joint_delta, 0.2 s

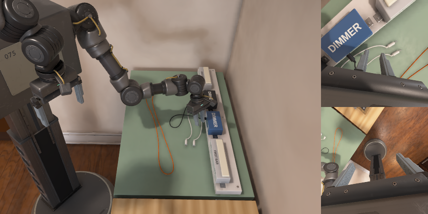R joints 154 6 -126 121 -34 42 -154, 379 -71 548, 0 0 -100, 0 -100 0, 110. L joints 24 7 52 78 -30 -92 -34, 506 536 94, 25 -5 -97, -21 -98 0, 30. Torso joints 937. Base. Camera 943 -348 1107, -44 57 -69, 78 63 2

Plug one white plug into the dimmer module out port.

R500499500499500500500500 L525495524458427482398501 B500500500
